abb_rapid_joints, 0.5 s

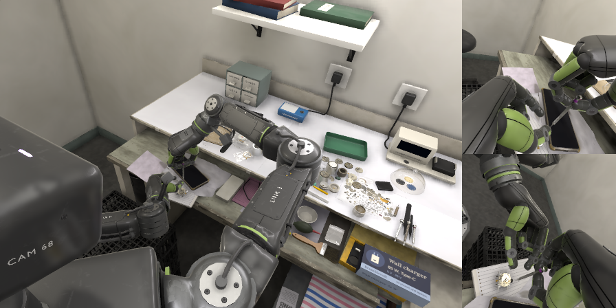R joints 95 49 -99 76 135 -73 -84, 511 -215 929, 5 9 -99, -19 98 8, 0, tips 18 37 106, 20 52 108, 7 44 67, -10 42 59, -22 41 54. L joints 58 -6 -88 93 -8 -89 154, 487 -195 896, 55 -67 -50, -77 -64 0, 5, tips 15 -33 124, 16 -62 124, 6 -44 71, -10 -41 63, -22 -40 56. Torso joints 369. Camera -110 -171 1544, 71 -23 -67, -25 -97 7
T_ROB_R: MoveAbsJ [94.7,48.5,-99.4,76.0,135.0,-72.8,-83.5], vmax, fine, tool0;
T_ROB_R: g_MoveTo 0.0;
T_ROB_R: Set_thumb [18.1,37.3,106.1];
T_ROB_R: Set_index [19.9,51.6,107.8];
T_ROB_R: Set_middle [6.6,43.5,66.9];
T_ROB_R: Set_ring [-9.8,41.7,59.5];
T_ROB_R: Set_little [-21.8,40.5,53.9];
T_ROB_L: MoveAbsJ [58.3,-5.5,-88.4,92.8,-8.0,-89.2,154.4], vmax, fine, tool0;
T_ROB_L: g_MoveTo 5.3;
T_ROB_L: Set_thumb [15.2,-32.6,123.6];
T_ROB_L: Set_index [15.8,-62.1,124.5];
T_ROB_L: Set_middle [6.2,-43.7,70.8];
T_ROB_L: Set_ring [-9.8,-41.1,62.5];
T_ROB_L: Set_little [-21.5,-40.1,56.3];
Set_torso [368.8];

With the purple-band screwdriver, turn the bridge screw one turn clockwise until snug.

T_ROB_R: Set_thumb [18.5,39.5,105.2];
T_ROB_R: Set_index [20.1,49.6,106.7];
T_ROB_R: Set_middle [6.6,43.5,67.0];
T_ROB_R: Set_little [-21.5,40.5,54.0];
T_ROB_L: MoveAbsJ [58.7,-8.4,-87.4,87.8,-7.7,-87.1,153.8], vmax, fine, tool0;
T_ROB_L: g_MoveTo 4.7;
T_ROB_L: Set_thumb [15.2,-33.6,123.6];
T_ROB_L: Set_index [15.7,-63.1,124.9];
T_ROB_L: Set_middle [6.3,-43.6,71.5];
T_ROB_L: Set_ring [-9.7,-40.2,62.9];
T_ROB_L: Set_little [-21.2,-39.5,57.7];
